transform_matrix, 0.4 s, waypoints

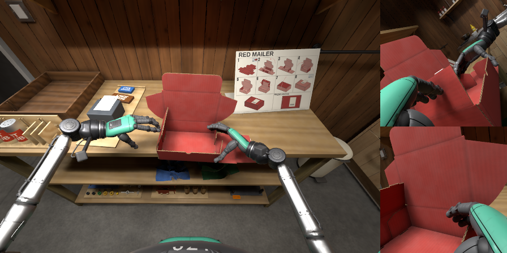R 452 -88 926, 8 84 -54, 94 12 33, 96, tips 15 -23 118, 21 112 120, 4 113 121, -10 111 120, -29 106 101. L 449 163 961, 19 -54 -82, -28 78 -57, 96, tips 15 12 123, 21 -105 124, 4 -106 125, -13 -107 122, -28 -103 103. Base. Head 0 45. Camera 96 0 1402, 68 0 -73, 0 -100 0
right matrix: -0.342 0.936 0.084 0.452 0.534 0.120 0.837 -0.088 0.773 0.330 -0.541 0.926; gripper: 0.096; thumb: 0.015 -0.023 0.118; index: 0.021 0.112 0.120; middle: 0.004 0.113 0.121; ring: -0.010 0.111 0.120; little: -0.029 0.106 0.101
left matrix: -0.942 -0.277 0.189 0.449 -0.335 0.775 -0.535 0.163 0.002 -0.568 -0.823 0.961; gripper: 0.096; thumb: 0.015 0.012 0.123; index: 0.021 -0.105 0.124; middle: 0.004 -0.106 0.125; ring: -0.013 -0.107 0.122; little: -0.028 -0.103 0.103
base: 0.000 0.000 0.000
head: -0.001 0.785

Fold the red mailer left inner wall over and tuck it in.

right matrix: -0.330 0.941 0.075 0.453 0.532 0.120 0.838 -0.087 0.780 0.317 -0.540 0.923; thumb: 0.015 -0.022 0.118; middle: 0.004 0.114 0.121; ring: -0.012 0.107 0.121; little: -0.028 0.106 0.101
left matrix: -0.948 -0.264 0.181 0.452 -0.320 0.778 -0.541 0.155 0.002 -0.570 -0.822 0.960; gripper: 0.093; thumb: 0.015 0.005 0.124; index: 0.021 -0.098 0.125; middle: 0.004 -0.098 0.125; ring: -0.013 -0.099 0.122; little: -0.028 -0.097 0.106
head: -0.003 0.785
